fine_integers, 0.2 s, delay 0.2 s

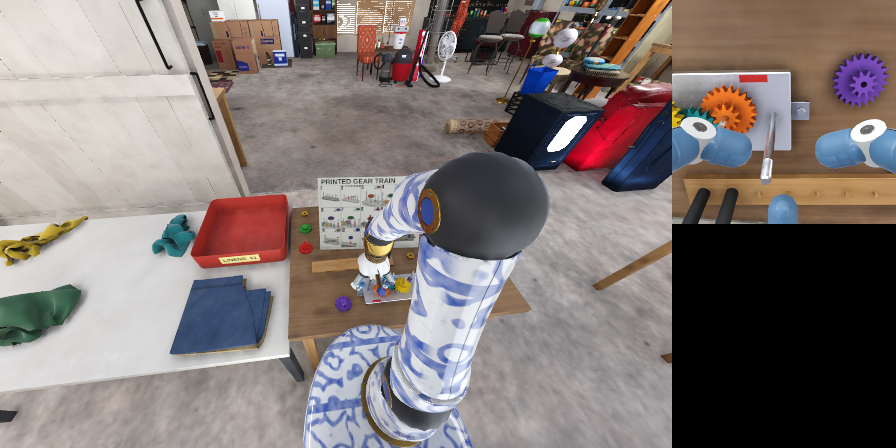R 357 -5 133, 3 -1 -100, 51 86 0, 41, tips 0 -29 133, 25 14 132, -25 14 133. Base. Camera 19 142 779, 68 -8 -73, -11 -99 0
35679,-506,13256,8292,30016,-69,4112,0,-2889,13254,2455,1411,13211,-2495,1374,13272,0,0,0

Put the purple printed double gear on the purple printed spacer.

34714,7074,6892,8231,30210,19,4102,0,-2883,13254,2462,1421,13203,-2450,1344,13273,17,-13,1
